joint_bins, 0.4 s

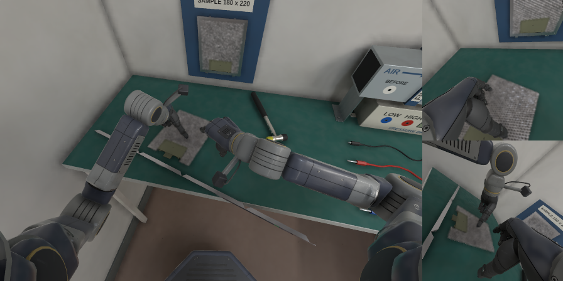R joints 44 57 -96 120 15 -55 39, 459 4 94, 41 16 -90, 65 64 41, 60, tips 15 -5 124, 15 96 127, 6 43 74, -10 40 67, -22 39 60. L joints 29 39 -50 98 18 -87 62, 557 118 53, 6 -40 -92, -90 -42 12, 62, tips 15 6 124, 15 -100 125, 6 -43 74, -10 -41 66, -21 -39 59. Torso joints 568. Base. Head 1 53. Camera 108 1 561, 60 1 -80, 2 -100 0

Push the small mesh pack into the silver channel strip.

34 146 147 92 132 78 123 160 128 128 128 128 128 128 128 128 128 128 128 128 128 128 128 128 148 140 95 186 144 66 167 128 128 128 128 128 128 128 128 128 128 128 128 128 128 128 128 128 128 128 128 128
